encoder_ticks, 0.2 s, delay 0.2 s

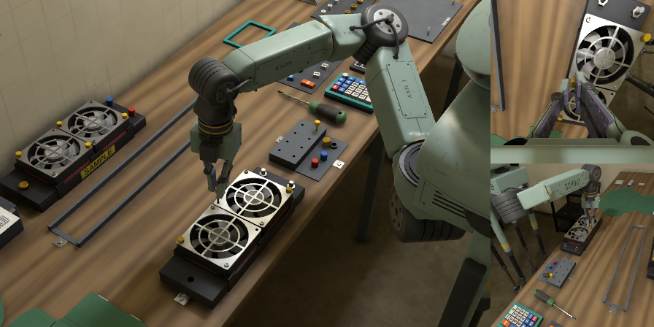R joints 49 113 -76 118 -64 91 144, 606 110 115, 0 0 -100, -95 -32 0, 9. Torso joints 574. Base. Camera 20 813 1025, 43 -59 -68, -80 -60 1
2601,3329,1186,3394,1324,3083,3686,9,574,0,0,2048

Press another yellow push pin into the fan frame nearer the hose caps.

2599,3316,1169,3406,1305,3072,3693,0,574,0,0,2048
